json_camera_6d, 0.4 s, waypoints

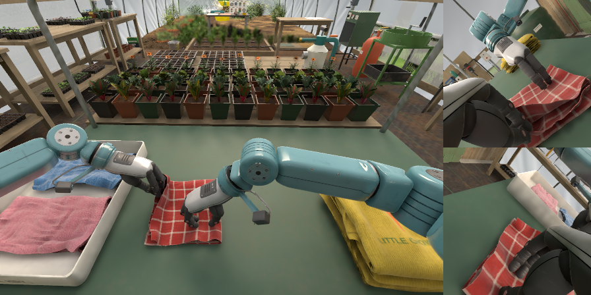R -44 182 458, -4 77 64, -100 -3 -2, 23, tips 16 28 124, 21 66 125, 4 67 125. L -173 115 499, 32 73 61, -95 25 21, 0, tips 15 -41 125, 23 -51 126, 6 -47 125. Base. Head 0 40. Camera 451, 0 -77 -64
{"right": {"position": [-0.044, 0.182, 0.458], "rotation": [-0.001, 0.641, -0.768, -0.999, -0.028, -0.022], "gripper": 0.023, "thumb": [0.016, 0.028, 0.124], "index": [0.021, 0.066, 0.125], "middle": [0.004, 0.067, 0.125]}, "left": {"position": [-0.173, 0.115, 0.499], "rotation": [0.001, 0.643, -0.766, -0.947, 0.247, 0.206], "gripper": 0.000, "thumb": [0.015, -0.041, 0.125], "index": [0.023, -0.051, 0.126], "middle": [0.006, -0.047, 0.125]}, "base": [0.000, 0.000, 0.000], "head": [0.000, 0.699]}

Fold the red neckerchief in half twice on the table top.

{"right": {"position": [-0.043, 0.181, 0.458], "rotation": [-0.001, 0.641, -0.768, -0.999, -0.028, -0.022], "gripper": 0.024, "thumb": [0.016, 0.028, 0.124], "index": [0.021, 0.066, 0.125], "middle": [0.004, 0.067, 0.125]}, "left": {"position": [-0.173, 0.116, 0.500], "rotation": [0.000, 0.643, -0.766, -0.939, 0.264, 0.221], "gripper": 0.000, "thumb": [0.020, -0.075, 0.108], "index": [0.018, -0.029, 0.115], "middle": [0.005, -0.036, 0.119]}, "base": [0.000, 0.000, 0.000], "head": [0.000, 0.699]}
